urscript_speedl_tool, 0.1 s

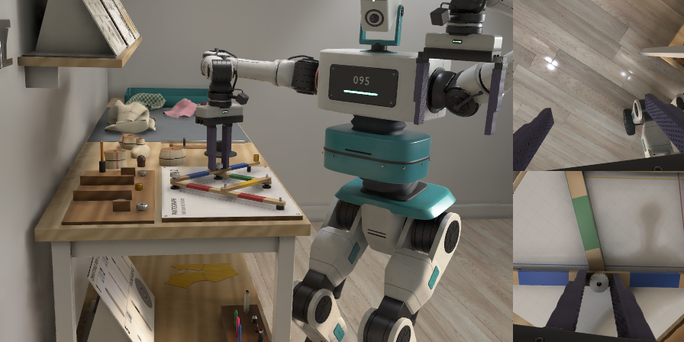R -92 398 1653, 0 100 0, -77 0 -64, 34. L 380 179 1142, 0 100 0, -76 0 65, 128. Base. Camera 452, 1 24 97, 100 -3 0

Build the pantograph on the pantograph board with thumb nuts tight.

speedl(in_tool([0.000, 0.000, 0.000, 0.03, 0.01, -1.98]), a=5) # right
rq_move(187) # right
speedl(in_tool([0.000, 0.000, 0.000, 0.00, 0.00, 0.00]), a=5) # left
rq_move(0) # left
set_base([0.000, 0.000, 0.00])
